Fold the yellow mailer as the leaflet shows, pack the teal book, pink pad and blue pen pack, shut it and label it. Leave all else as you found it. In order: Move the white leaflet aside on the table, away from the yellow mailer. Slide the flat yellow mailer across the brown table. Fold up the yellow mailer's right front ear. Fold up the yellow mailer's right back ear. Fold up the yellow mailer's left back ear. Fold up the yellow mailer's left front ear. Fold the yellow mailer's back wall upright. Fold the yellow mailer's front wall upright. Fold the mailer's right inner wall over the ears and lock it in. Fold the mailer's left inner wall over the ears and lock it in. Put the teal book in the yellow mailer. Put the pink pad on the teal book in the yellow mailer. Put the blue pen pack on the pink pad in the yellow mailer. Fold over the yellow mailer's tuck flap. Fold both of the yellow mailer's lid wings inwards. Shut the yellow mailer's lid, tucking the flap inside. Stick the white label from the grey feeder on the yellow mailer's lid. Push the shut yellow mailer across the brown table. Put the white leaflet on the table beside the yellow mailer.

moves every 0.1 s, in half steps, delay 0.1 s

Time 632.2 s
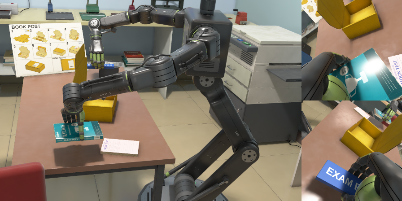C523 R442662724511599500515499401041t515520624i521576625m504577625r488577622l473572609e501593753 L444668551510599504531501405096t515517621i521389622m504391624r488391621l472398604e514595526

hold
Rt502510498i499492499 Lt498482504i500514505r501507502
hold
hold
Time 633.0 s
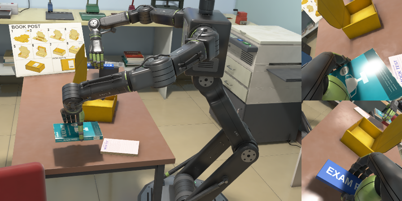C523 R443661724511599500515499401041t516520624i521576625m504577625r488577621l473572609e502593754 L444668552510599504532501405096t515517621i521390622m504391624r488391621l472398604e514595525

L518472577500462500500
L518472579500462500500
L516474579500462500500e516470488
L514474578500460500500
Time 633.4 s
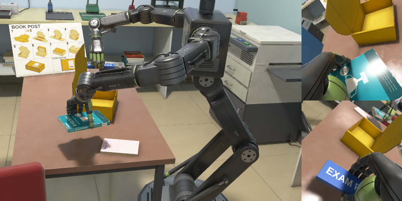C523 R443661724510599500515499401041t516520624i521576625m504577625r488577622l473572609e502593754 L447663568509599506557500418096t515518621i521390622m504391624r488391621l472398604e522591521

L516474578500460500500
L516472577502462500500
L516474575502464500500
L516476573502464500500e478486513
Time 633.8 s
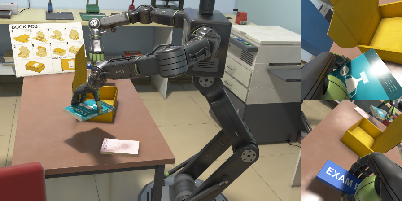C523 R443661724511599500515499401041t516520624i521576625m504577625r488577622l473572609e502593754 L450658584506599508577500437096t515518621i521390622m504391624r488391621l472398604e522584520

L516480575500464500500e467498521
L514486578500464498500
L511490584502464500500
L511496590502466500500
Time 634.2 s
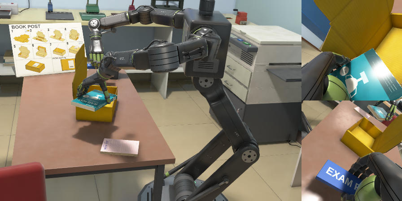C523 R443661724511599500515499401041t516520624i521576625m504577625r488577622l473572609e502594754 L453655603504599510592500462096t515518621i521390623m504391624r488391621l472398604e513583526

L513506596500470500500
Rt499510498m500498499r501498500 L513512600500472500500
L511518602502472500500
L511524606502474500500e425534604
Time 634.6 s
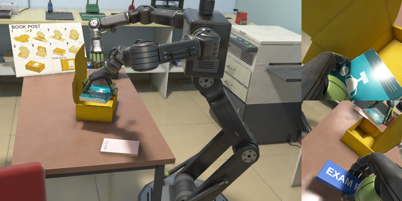C523 R443661725511599500515499401041t515520624i521575625m504576625r488576622l473572609e502594754 L455657621502599510598500479096t515518621i521390623m504391624r488391621l472398604e501587537

L511528606500476500500e430530618
L511526604500478500500
L510518570500484500500
L507504528
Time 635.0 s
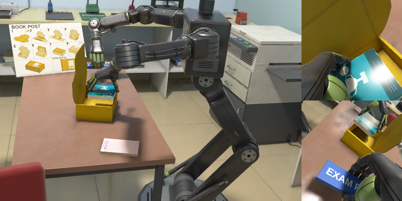C523 R443662725511599500515498401041t515519624i521575625m504576625r488576622l473572609e502594754 L457663644501599510600500496096t515518621i522390623m504391624r488391621l472398604e486594560

Lt497481504i499512504
hold
R502496498
hold
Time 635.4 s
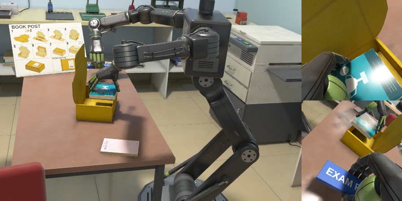C523 R443661724510599500515499401041t515519624i521575625m504576625r488576622l473572609e502593754 L458664645500599510600500498096t514518621i521390622m504391624r488391621l472398604e485596564

Rt501511498m500498500r499499499 L500496498
L498496496
hold
hold
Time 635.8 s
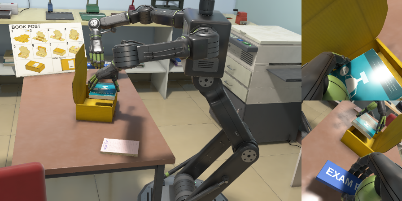C523 R443661725511599500515498401041t515520624i521575625m504576625r488576621l473572609e502593754 L457664645500599510600500498096t514518621i521390622m504391624r488391621l472398604e485596564

hold
hold
L484510500500498512500
L468524501499498522500
L472536499499500518500
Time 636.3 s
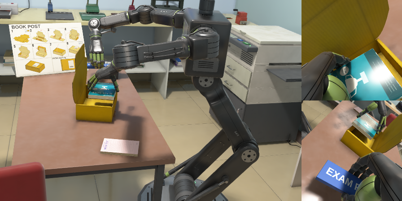C523 R443661725511599500515498401041t515520624i521575625m504576625r487576621l473572609e502593754 L455665645497599510600503498096t514518621i521390622m504391624r488391621l472398604e485597565

L482542499e502524510
L492550498502500496500e502520510
L496552498500498488500
L500552498500498486500
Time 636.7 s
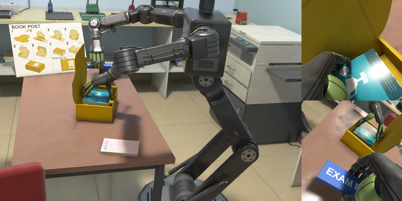C523 R443661725510599500515498401041t515520624i521575625m504576625r487576621l473572609e502593754 L450674646490599511600510498096t514518621i521390622m504391624r488391621l472398604e485602567

L500544500500500490500
L502536498500500494500
L502528496t498486503i499509503m501505500r500505502
L502514498t499495501i500503501m500502500r500502501
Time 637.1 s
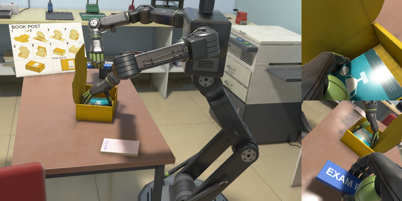C523 R443661725511599500515498401041t515520624i521575625m504576625r487576621l473572609e502593754 L450685646499599510600502499096t514518621i521390622m504391624r488391621l472398604e486608569

L502502498t500501499i500499499m500499499r500499499l500499500
Lt500503498i500495498m500497499r500497498l500498499
Lt500505497i500495497m500495497r500496497l500496497
Lt500505497i500494496m500493496r500494496l500491494
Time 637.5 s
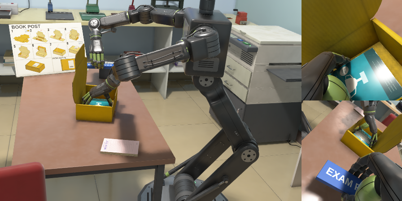C523 R443661725510599500515498401041t515520624i521575625m504576625r487576621l473572609e502593754 L450687646498599510600502499096t515520619i521388622m504390623r488390620l472398604e486609569

Lt500501499i500495496m500493496
Li500494495m500493496
Lt503500499i500494494m500493496l500496497
Li500499497m500493497l499496497
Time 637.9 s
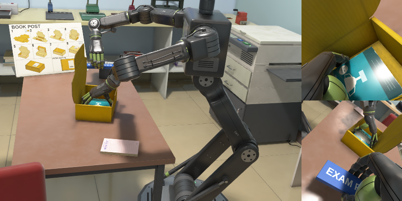C523 R443661725511599500515498401041t515520624i521575625m504576625r487576621l473572609e502593754 L450687645499599510600501499096t514521618i521383619m504387620r488384616l472391599e487609569

Lt503502499i500503502
Lt499500500i500503501m500497499
Lt499493503i500505502m500501500
Lt499485505i500508503m500504502
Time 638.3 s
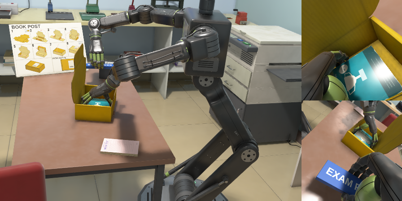C523 R443661725511599500515498401041t515520624i521575625m504576625r487576621l473572609e502593754 L450687645499599510600501499096t516518619i521384618m504384619r488384616l472387596e486609569

L502498498t500484505i500508504m500505502
Lt500488503i500507503r500504503l500504503
Lt500490502r500505503
L502494498t500491502r500505503l500504503
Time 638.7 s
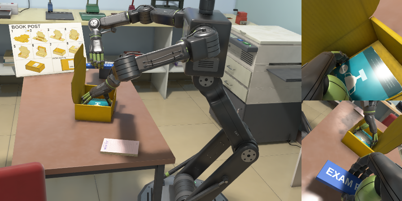C523 R443661725511599500515498401041t515520624i521575625m504576625r487576621l473572609e502593754 L450687645498599510600502499096t515512621i521386619m504386620r488385617l472388597e486609569

L502470498498500506500t500493501i500505502r500503501e494480502
L504440500496500512500t500492502i500505502
L506420502494500516500t499490502i500505502
L508416500492500516500t499488503i500506502m500503501
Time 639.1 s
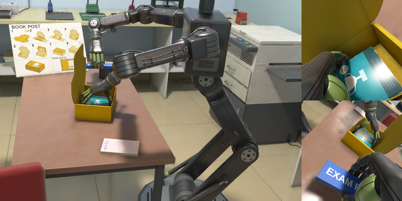C523 R443661725511599500515498401041t515520624i521575625m504576625r487576621l473572609e502593754 L450681645494599509600506499096t516513621i521387619m504387621r488387618l472393600e486606569

L510410496492500516500t500486503m500504501e490452504
L514410486490502516500t500485503i500508503m500505501l500501500e492446496
L517436458492512510500e507452458
L520470427496522504500t500489502i500506502m500504501e529466415
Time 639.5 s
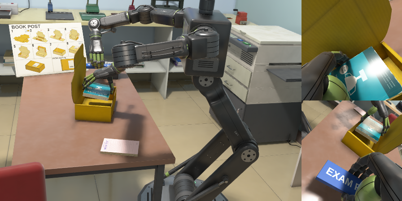C523 R443661725511599500515498401041t515520624i521575625m504576625r487576621l473572609e502593754 L451663644482598502598518498096t516513621i521387619m504387621r488387618l472393601e484596568

L521496401498528500500t500496501i500502501m500501501r500501500e549474385
L523506391498530496500t500501499i500499499m500499499r500499499l499496497e568478374
L525508395498532494500e580480382
L527508403498534494500t499500500e585476396
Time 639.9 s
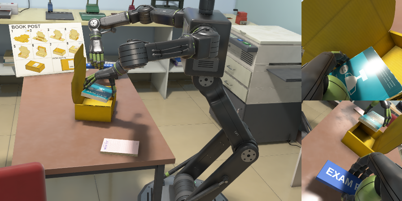C523 R443661725511599500515498401041t515520624i521575625m504576625r487576621l473572609e502593754 L455660626482598503596518479096t516513621i521386619m504386621r487386618l473396602e494590546

L527510413498534496500t499503499r500497499l500496497e587474415
L526512419498534494500t499506498i500500501m500499500r500498499l500492495e584480428
L526512427498534494500t500506498e578488444
L526512435498536494500t500504498i500499500m500499500l499495496e569490456
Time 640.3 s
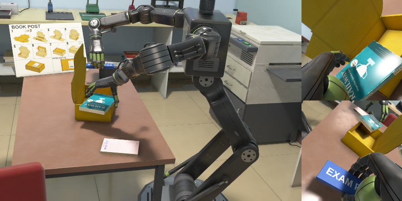C523 R443661725511599500515498401041t515520624i521575625m504576625r487576621l473572609e502593754 L461663606487599505588514455096t515517620i521386619m504386620r487384617l473394601e512585526

L528512443498538494500t500502499m500499500l499496497e557490470
L525510451498536496500t500502499e539476481
L523508463498530496500e516466494
L517504472498524496500e502464502
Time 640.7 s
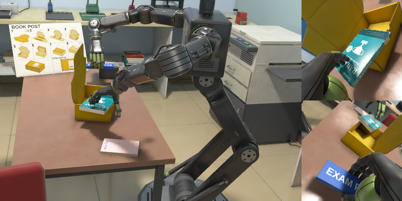C523 R443661724511599500515499401041t515520624i521575625m504576625r487576621l473572609e501593754 L467666594493600507574510433096t515521618i521385619m504385620r487384616l472388597e525582519

L513506476498520496500e498472504
L513506474498518498500e508492498
L515504472498520498500e518508491
L521508471498522496500e531526483
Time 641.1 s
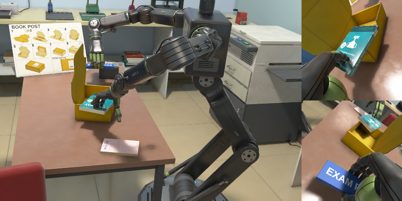C523 R443661725511599500515498401041t515520624i521575625m504576625r487576621l473572609e501593754 L469667588496600507563508423096t516522617i521385619m504384620r487384616l472387596e527577518

Rt502511498r501500500 L521506471500524496500e530536485
L523510465498528496500e535540483
L525508455498534496500e528534487
L528512449498538494500e518522493
